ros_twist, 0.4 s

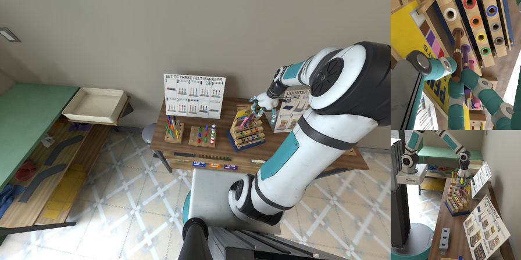R 524 -117 236, 3 6 -100, -59 81 3, 9, tips 0 -13 145, 89 -29 145, 7 10 146, -7 10 146, -89 -29 145. Base. Camera 9 193 844, 51 5 -86, 10 -99 0

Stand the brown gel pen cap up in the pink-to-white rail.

twist: {linear: {x: -0.001, y: -0.001, z: -0.025}, angular: {x: 0.00, y: 0.00, z: 0.00}}
gripper: {position: 0.000}
thumb: {thumb_x: 0.000, thumb_y: 0.000, thumb_z: 0.000}
index: {index_x: 0.000, index_y: 0.000, index_z: 0.000}
middle: {middle_x: 0.000, middle_y: 0.000, middle_z: 0.000}
ring: {ring_x: 0.000, ring_y: 0.000, ring_z: 0.000}
little: {little_x: 0.000, little_y: 0.000, little_z: 0.000}
cmd_vel: {linear: {x: 0.000, y: 0.000}, angular: {z: 0.000}}
